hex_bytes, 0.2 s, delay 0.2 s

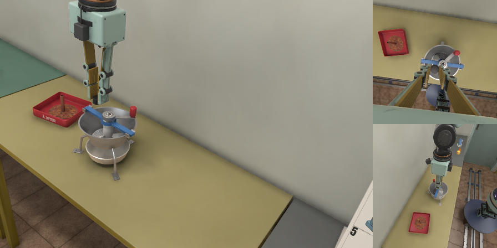R -186 495 852, -1 100 1, 81 1 -59, 27. Camera 714, 7 55 83, 99 -12 0

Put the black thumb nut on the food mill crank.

80C82A843800800800FFF
